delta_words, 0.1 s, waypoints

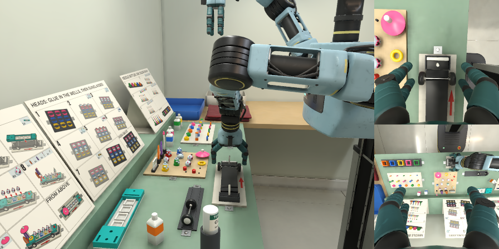R 105 -47 1048, 0 100 0, -16 0 -99, 112, tips 19 -66 131, 19 66 131, -19 66 131, -19 -66 131. L 146 393 909, 4 95 31, 99 0 -13, 91, tips 19 54 131, 19 -53 131, -19 -53 131, -19 54 131. Base. Camera 450, 0 28 96, 100 1 0

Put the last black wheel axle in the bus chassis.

R right 0 tipaway 0 L left 14 up 19 near 25 ccw 10 close 1t500500500i500500500m500501500r500499500 B500499500
